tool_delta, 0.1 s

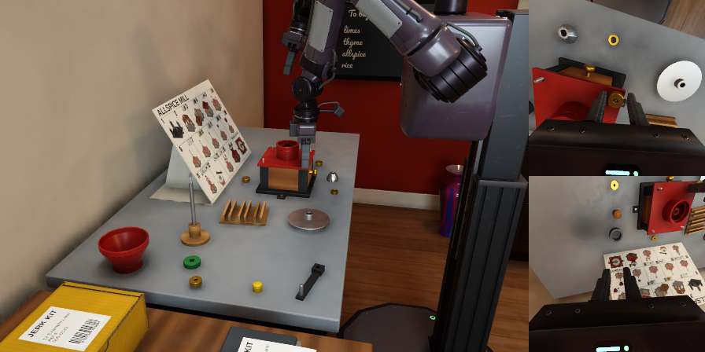R 74 251 1443, -28 95 -15, -19 -20 -96, 20. L 110 447 1128, 0 100 1, -6 1 -100, 33. Base. Camera 553, 0 40 92, 100 1 0

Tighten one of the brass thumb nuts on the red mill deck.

R500500500 L500501500500500446500 B500500500
